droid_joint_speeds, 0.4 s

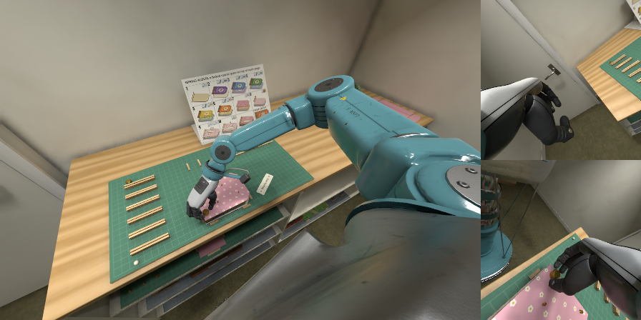R joints 88 45 -111 107 105 -37 -49, 392 -112 60, 1 0 -100, -10 100 0, 21, tips 15 28 124, 24 64 126, 6 65 126. L joints 77 94 -30 121 95 -91 29, 362 417 407, 0 0 -100, -100 0 0, 13, tips 17 -27 107, 17 -67 108, 6 -44 74. Torso joints 335. Base. Head -37 47. Camera 122 -48 570, 54 -41 -73, -60 -80 0

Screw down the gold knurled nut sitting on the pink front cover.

[-0.19, -0.57, 0.37, -0.81, 0.48, -1.43, -1.91, 0.78, 0.000, 0.000, 0.000, 0.000, 0.000, 0.000, 0.000, 0.000, 0.000, 0.00, 0.00, 0.00, 0.00, 0.00, -0.01, 0.00, 0.86, 0.000, 0.000, 0.000, 0.000, 0.000, 0.000, 0.000, 0.000, 0.000, -0.001, 0.000, 0.000, 0.000, 0.00, 0.00]
